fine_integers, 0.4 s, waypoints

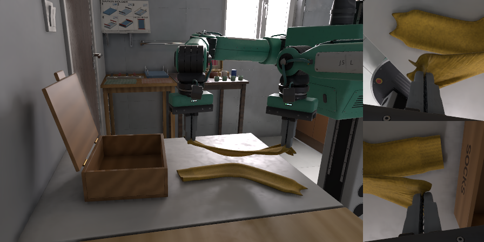R 634 111 97, 0 -1 -100, 100 -1 0, 3. L 405 226 97, -1 1 -100, 56 -83 -1, 2. Base. Camera 866 763 361, -29 -91 -30, -95 30 1
63369,11059,9651,22318,22067,-109,306,40499,22627,9744,-29964,-9201,93,206,0,0,0

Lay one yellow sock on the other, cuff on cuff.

65203,14583,4149,22305,22045,-78,0,42385,26132,4210,-29980,-9219,81,0,-1,-4,-5
